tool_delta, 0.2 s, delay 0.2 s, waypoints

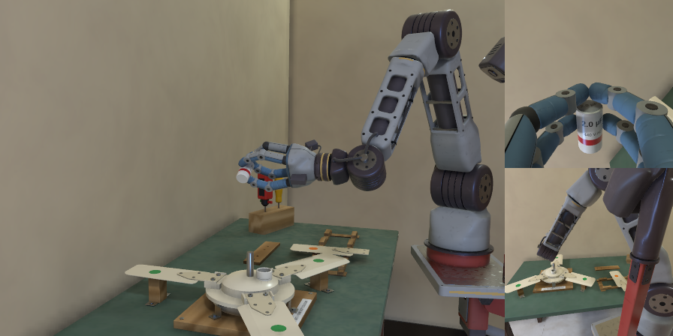R -4 136 1099, -94 2 34, 19 85 49, 0, tips 18 -7 146, 18 8 146, -18 19 149, -18 -18 149. Base. Camera 1264, 0 13 99, 100 0 0

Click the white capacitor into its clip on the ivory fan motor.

R460523472527484420500t500501500i500499500m500489497r500511497 B500500500
